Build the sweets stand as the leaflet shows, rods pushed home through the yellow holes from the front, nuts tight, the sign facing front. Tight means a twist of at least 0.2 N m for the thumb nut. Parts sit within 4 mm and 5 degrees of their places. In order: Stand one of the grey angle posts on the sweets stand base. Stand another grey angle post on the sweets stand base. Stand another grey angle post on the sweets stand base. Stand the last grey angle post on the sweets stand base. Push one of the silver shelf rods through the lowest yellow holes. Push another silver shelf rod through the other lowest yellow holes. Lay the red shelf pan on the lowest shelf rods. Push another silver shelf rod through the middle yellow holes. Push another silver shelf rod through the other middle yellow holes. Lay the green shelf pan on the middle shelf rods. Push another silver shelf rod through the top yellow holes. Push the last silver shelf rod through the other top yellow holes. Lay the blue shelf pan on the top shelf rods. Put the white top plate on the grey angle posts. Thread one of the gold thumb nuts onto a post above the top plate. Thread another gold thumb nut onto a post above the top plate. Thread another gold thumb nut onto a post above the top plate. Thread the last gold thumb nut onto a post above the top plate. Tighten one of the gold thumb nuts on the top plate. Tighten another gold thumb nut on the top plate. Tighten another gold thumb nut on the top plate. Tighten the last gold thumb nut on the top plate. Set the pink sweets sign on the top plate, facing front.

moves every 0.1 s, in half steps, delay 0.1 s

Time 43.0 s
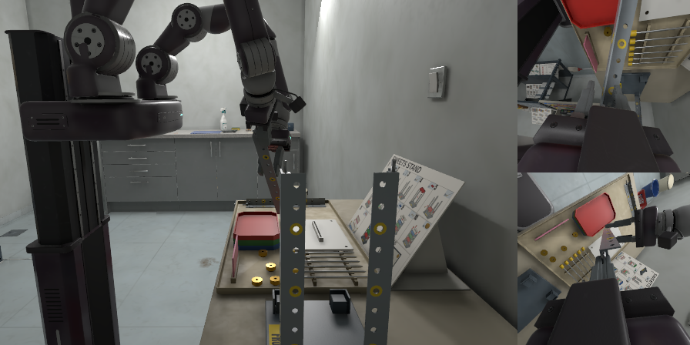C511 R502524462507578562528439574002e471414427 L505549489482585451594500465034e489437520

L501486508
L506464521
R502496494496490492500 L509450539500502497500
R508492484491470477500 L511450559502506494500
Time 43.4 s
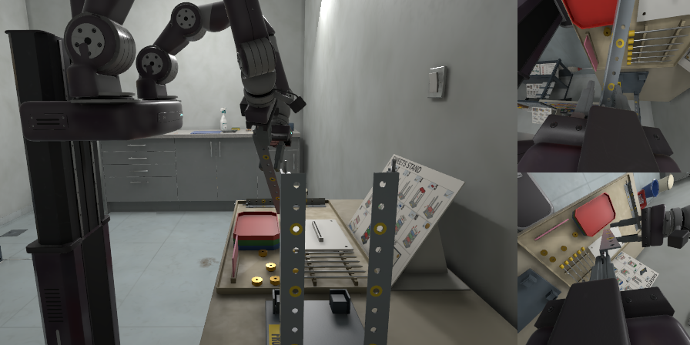C511 R503524462507579561525439575002e471414427 L507543493482585451594499465034e487432523

R516488474485450464500 L513476584506514484500
R524486465480438455500 L514518608509524474500
R528486461478430451500 L511550624513532469500
R529484459477426450500 L512560630515534466500
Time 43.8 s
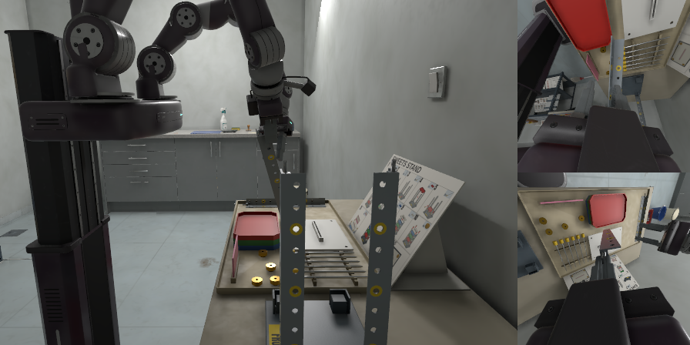C511 R507522455506585553473450582002e469412426 L510545514490590457586486451034e485431534

R529484459477426452500 L511558621516532469500
R526484459477426455500 L510550604515528473500
R524486462480432462500 L507540589515526476500e500530547
R520488467483442470500 L504536579515522479500e498524543
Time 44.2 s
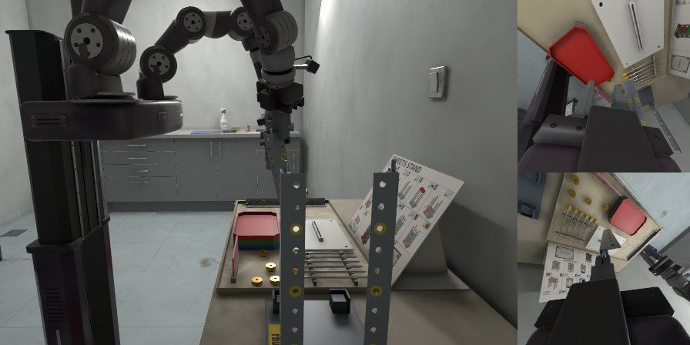C511 R513519447508590542422480559002e467410425 L513556537501594466570475433034e485439547

R518490468483444473500 L508538585515524479500
R523488467480434471500 L509548601518528476500
R526484462477426468500 L510550607519530477500
R528484461476422470500 L506544596519528480500
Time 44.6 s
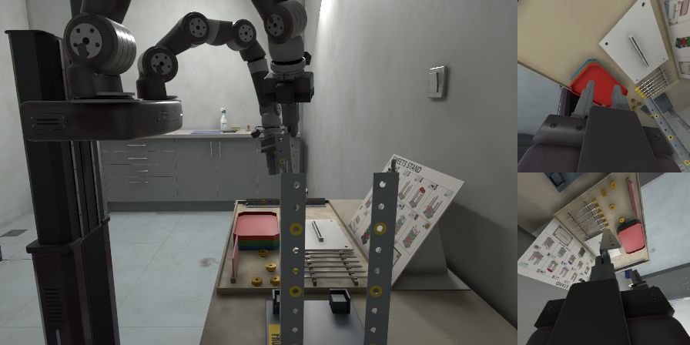C511 R518517439509594532401504517002e467410424 L516565557511596475551473418034e483447557

R524486462478426474500 L506536583518524481500
R520488467483436480500 L507534579518522484500
R518488468483440483500 L509540589520524483500
R522486464478434482500 L510550607524530481500
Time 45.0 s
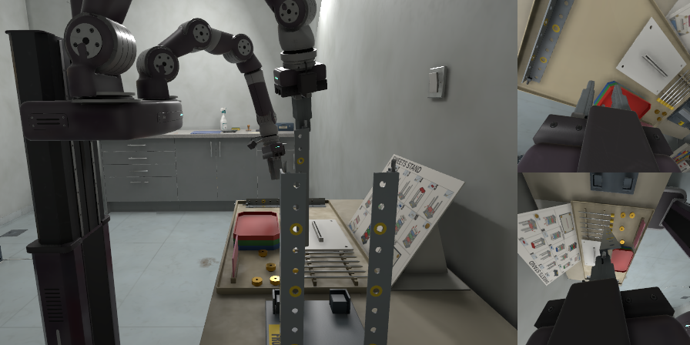C511 R524514432510597523408518466002e467410423 L518573575519597484533478408034e480456565

R524486462476424482500 L511554621528534479500
R526484459474416484500 L512554627531536479500
R527482458473414485500 L509548611528532482500
R529482456473414488500 L506538586523524485500
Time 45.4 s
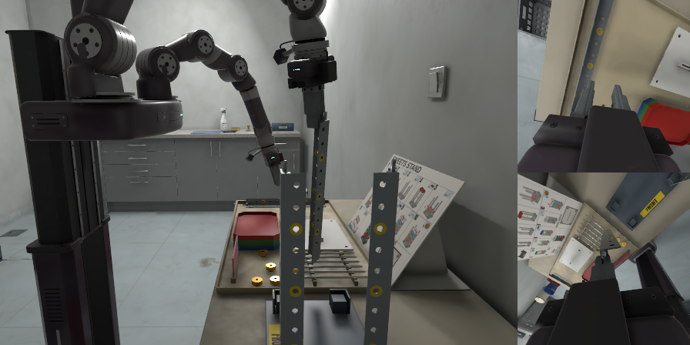C511 R529512424511599511446515417002e469411423 L521585600530595495506493400034e474473574

R526488456474418491500 L504522555516514490500
R523494460476426491500 L501508524508506494500
R516508472482446493500
R507526485491472498500
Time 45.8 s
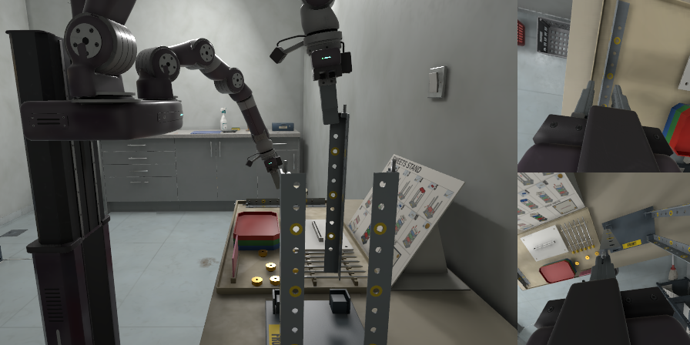C511 R535511416514599500496501400002e471412422 L522588607534594499499499400034e471479576

R501528496
R498516499
hold
R496498499500500497500
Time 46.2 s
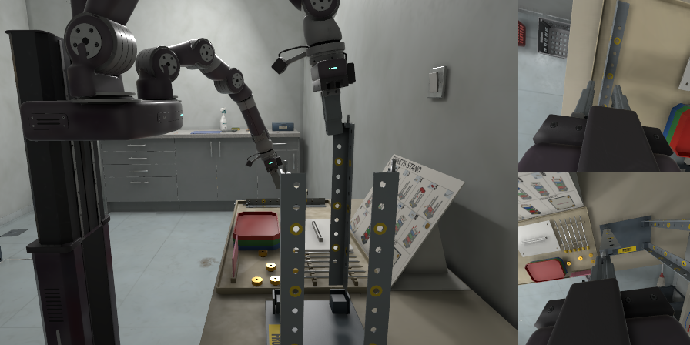C511 R535515416513599500500500400002e473414422 L522588607535594499500500400034e471479576

hold
R497496497500500500500
L498498499
hold
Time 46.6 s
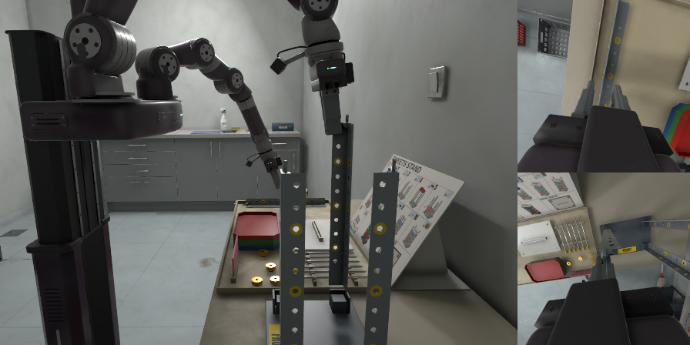C511 R535515416514599500500500400002e473414422 L522588607535594500500500400034e471480576

R498500496
R497504495
R495508493
R495510493
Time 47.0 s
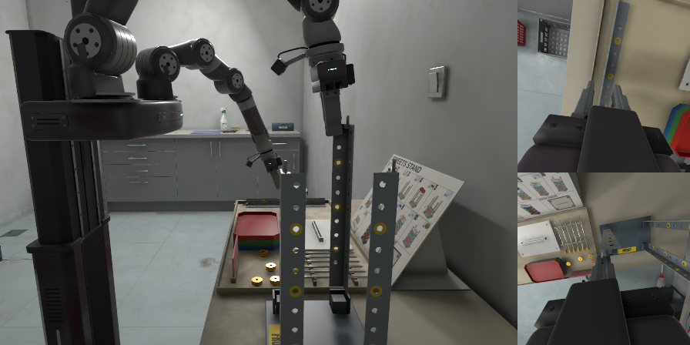C511 R535516415514599500500500400002e473415422 L522588608535594499500500400034e471480576

R497510495
R497508495
R497508495
R495508496
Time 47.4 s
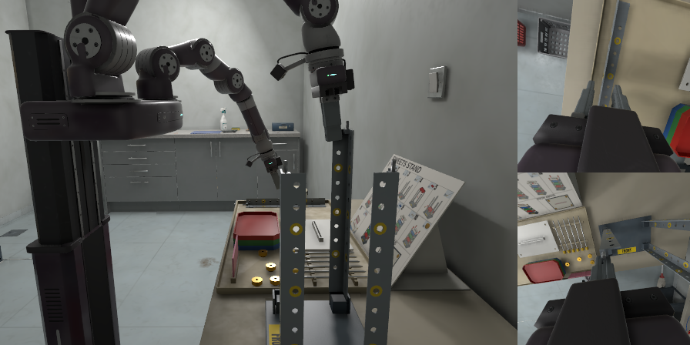C511 R535519415514599500500500400002e474416421 L522588608535594500500500400034e471480576

R497510497
R497510497
R498508499
R497498497
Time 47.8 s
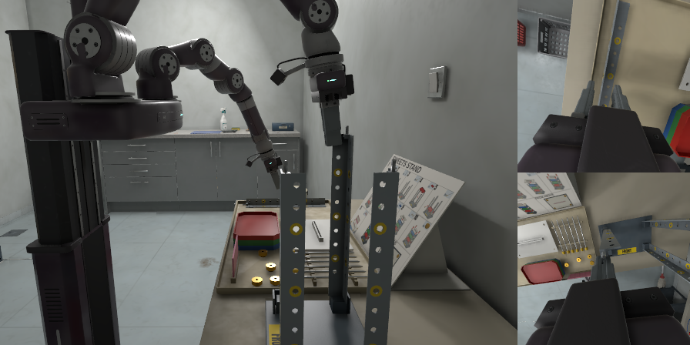C511 R535520415514599500500500400002e475417421 L522588608535594499500500400034e471480576

hold
hold
hold
hold
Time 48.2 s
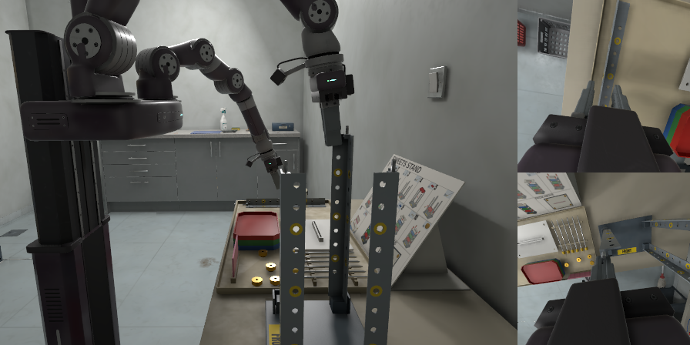C511 R535520414514599500500500400002e475417421 L522588607535594500500500400034e471480576

hold
R502496504
R508492509
R509492510
R508496509
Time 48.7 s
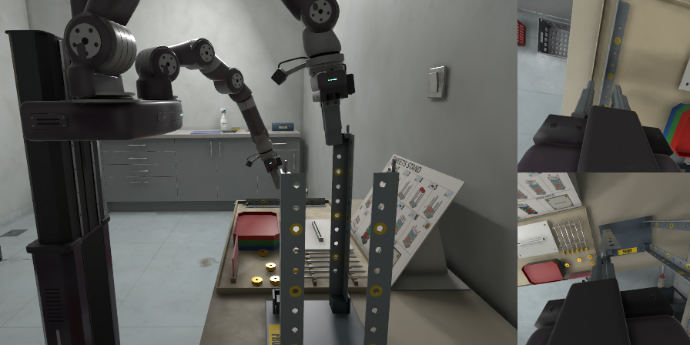C511 R536520416514599500500500400002e475417422 L522588607535594500500500400034e471480576

R505500504
R500504500
R498510496
R495512493503500497500
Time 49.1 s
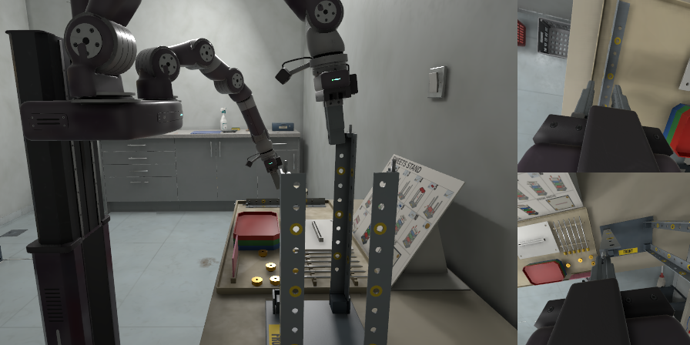C511 R537521417513599499500499400002e476418422 L522588608535594500500500400034e471480576

hold
R497500497
hold
hold
